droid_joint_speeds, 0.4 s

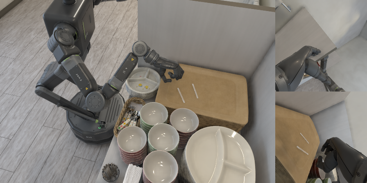R joints 53 39 -29 114 14 -91 12, 577 -307 258, 37 -46 -81, 93 19 32, 8, tips 18 31 107, 18 64 108, 6 44 74, -10 41 66, -22 39 60. L joints 53 56 -29 131 114 -30 70, 344 53 442, -38 -92 7, -93 37 -4, 96, tips 15 12 123, 21 -106 124, 4 -106 125, -13 -107 122, -28 -104 102. Torso joints 256. Camera 492 -954 983, -8 61 -78, 99 13 0

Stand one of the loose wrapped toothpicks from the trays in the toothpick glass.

[0.18, -0.25, -0.47, -0.47, -0.11, -0.03, -0.42, 0.91, 0.000, 0.000, 0.000, 0.000, 0.000, 0.000, 0.000, 0.000, 0.000, 0.000, 0.000, 0.000, 0.000, 0.000, 0.000, 0.00, 0.00, 0.00, 0.00, 0.00, 0.00, 0.00, 0.00, 0.000, 0.000, 0.000, 0.000, 0.000, 0.000, 0.000, 0.000, 0.000, 0.000, 0.000, 0.000, 0.000, 0.000, 0.000, 0.000]
